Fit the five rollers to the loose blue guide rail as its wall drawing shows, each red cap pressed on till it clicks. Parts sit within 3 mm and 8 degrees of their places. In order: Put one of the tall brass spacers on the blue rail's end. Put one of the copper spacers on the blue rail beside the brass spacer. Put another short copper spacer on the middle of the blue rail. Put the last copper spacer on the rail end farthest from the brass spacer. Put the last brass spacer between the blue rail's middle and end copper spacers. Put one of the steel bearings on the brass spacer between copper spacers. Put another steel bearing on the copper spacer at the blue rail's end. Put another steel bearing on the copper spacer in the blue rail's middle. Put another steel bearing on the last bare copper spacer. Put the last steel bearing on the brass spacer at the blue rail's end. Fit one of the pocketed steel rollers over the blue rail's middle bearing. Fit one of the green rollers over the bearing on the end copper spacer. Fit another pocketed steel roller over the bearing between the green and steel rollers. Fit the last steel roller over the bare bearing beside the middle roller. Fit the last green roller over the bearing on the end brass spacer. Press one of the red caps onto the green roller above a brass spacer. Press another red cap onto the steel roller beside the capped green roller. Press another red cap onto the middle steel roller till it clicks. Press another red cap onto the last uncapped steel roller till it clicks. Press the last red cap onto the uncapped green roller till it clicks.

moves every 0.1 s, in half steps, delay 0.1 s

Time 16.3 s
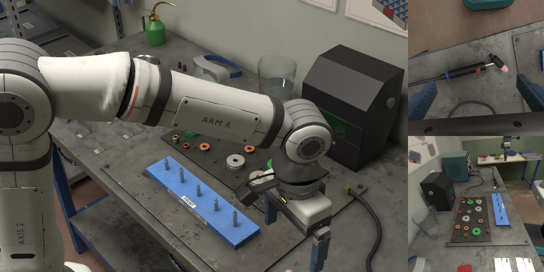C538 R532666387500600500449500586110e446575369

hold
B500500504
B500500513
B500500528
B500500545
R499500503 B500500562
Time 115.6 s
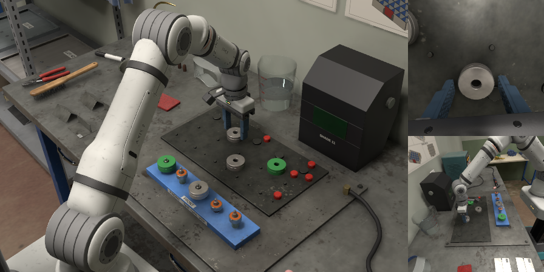C538 R513725539500600500436500577059e478612472

R499508498
hold
R500500500
R500498500500500500475
hold
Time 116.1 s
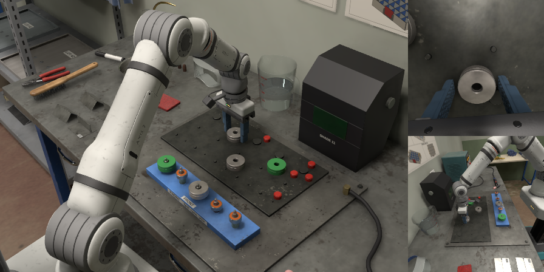C538 R513726539500600500436500577059e478612472

hold
hold
hold
hold
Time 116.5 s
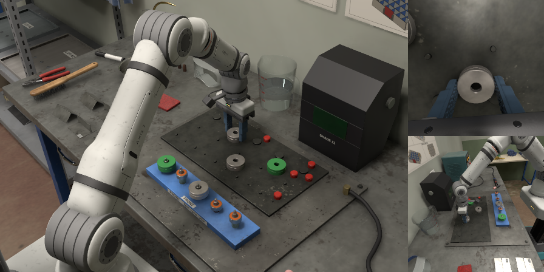C538 R513726539500600500436500577049e478612472

R500496500
R499478498
R496456495
R478444470
R457444443
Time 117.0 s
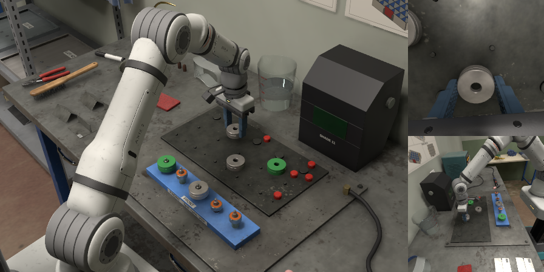C538 R512719537500600500436500577049e476607469

R441452422
R435462413
R434472409
R433476407
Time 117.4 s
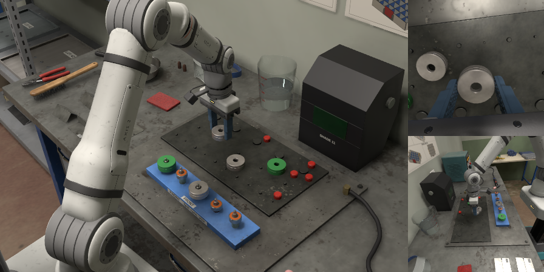C538 R499711521500600501436500577049e468593456

R431478406
R431480406
R431484408
R435488411
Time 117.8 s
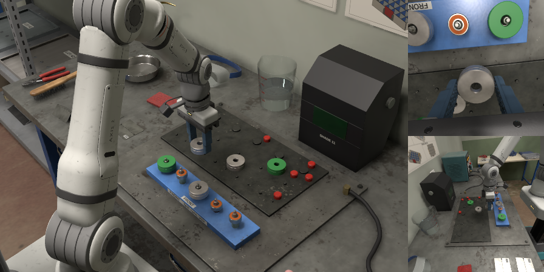C538 R486708502500600501436500577049e458583441

R447496426
R461500446
R479502474
hold
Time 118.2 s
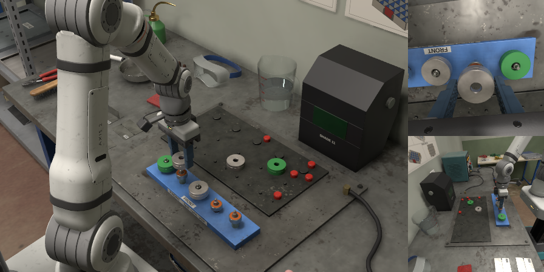C538 R477707490500600500436500577049e453579433

hold
hold
R500510500
R500522500
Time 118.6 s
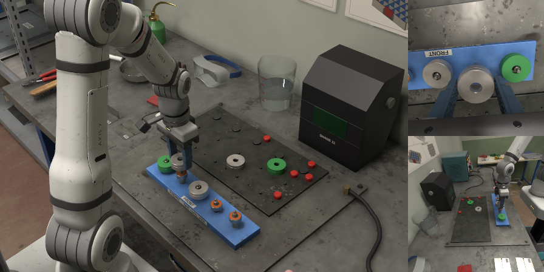C538 R477708490500600500436500577049e454579433

R500530500
R500528500
R499524498
R500520500
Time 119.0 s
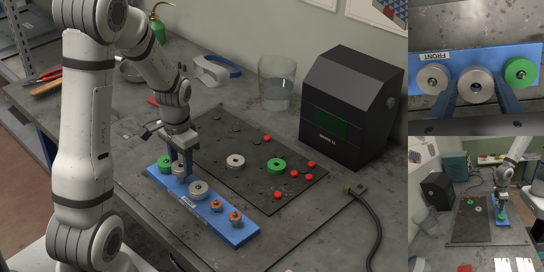C538 R477714490500600500436500577049e456581438

R500518500
R500516500
R500508500
hold
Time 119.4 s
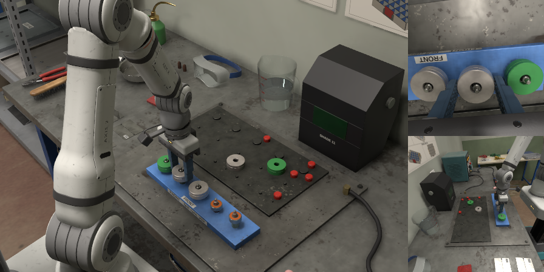C538 R477717490500600500436500577049e457582440

hold
R500498500
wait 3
R500500500500500500510
R500500500500500500507
hold
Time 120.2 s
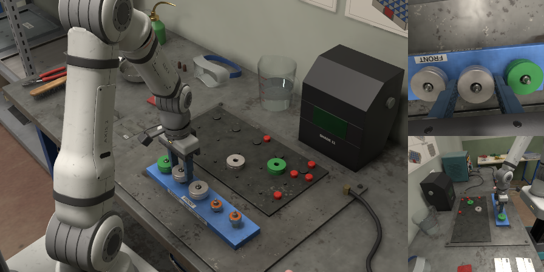C538 R477717490500600500436500577053e457582440

hold
R500492500
R499474498
R513462506
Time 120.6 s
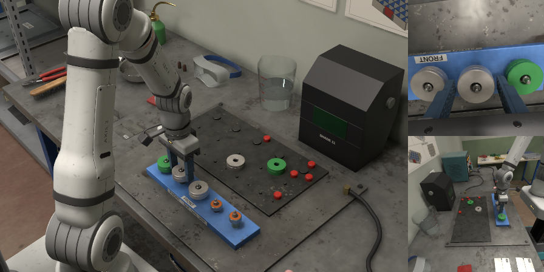C538 R477716490500600500436500577056e456582439

R550472524
R584490543500500500504
R601508554
R603516553
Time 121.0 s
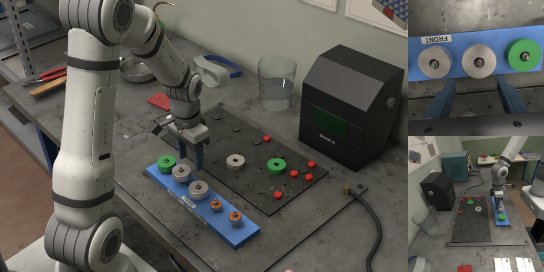C538 R488712496500600500436500577060e462584442

R601522552
R592524547
R573526537
R547522523
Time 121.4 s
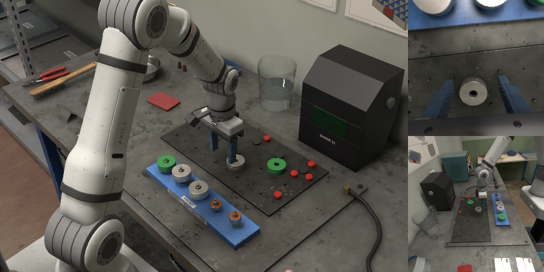C538 R508716506499600500436500577060e473592451

R521512511
R506502504
hold
hold
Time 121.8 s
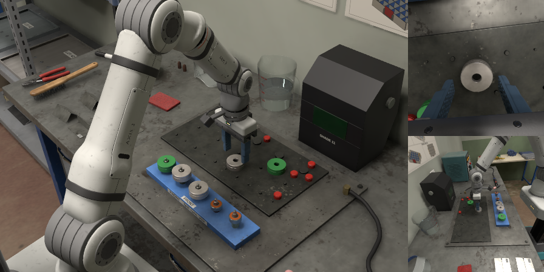C538 R512718508500600500436500577060e475594453

R500518500
R500534500
R499538498
R500526500
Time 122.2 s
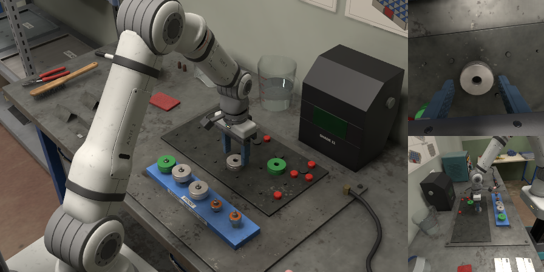C538 R512723508500600500436500577060e477597455

R499514498
R500506500
hold
hold
